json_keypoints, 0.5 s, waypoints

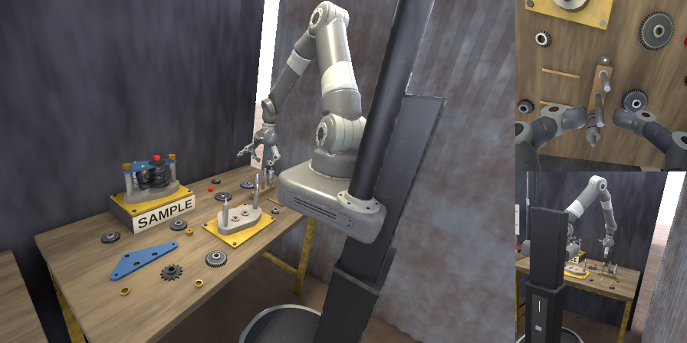R 492 -223 197, 5 2 -100, 98 19 5, 28, tips 0 -28 158, 30 123 158, 0 23 159, -30 123 158. Base. Camera -159 665 589, 56 -74 -37, -77 -63 9
{"arm": {"points": [486.7, -225.8, 316.4, 468.7, -228.0, 195.3, 516.0, -218.9, 197.8], "thumb": [0.0, -28.1, 157.5], "index": [30.3, 123.3, 158.0], "middle": [0.0, 23.4, 159.2], "ring": [-30.3, 123.3, 158.0]}, "base": [0.0, 0.0, 0.000]}

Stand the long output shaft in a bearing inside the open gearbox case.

{"arm": {"points": [499.7, -271.8, 294.0, 481.3, -274.6, 172.8, 530.3, -265.3, 175.5], "thumb": [0.0, -27.7, 158.3], "index": [30.3, 124.3, 156.8], "middle": [0.0, 25.1, 160.1], "ring": [-30.3, 124.3, 156.8]}}
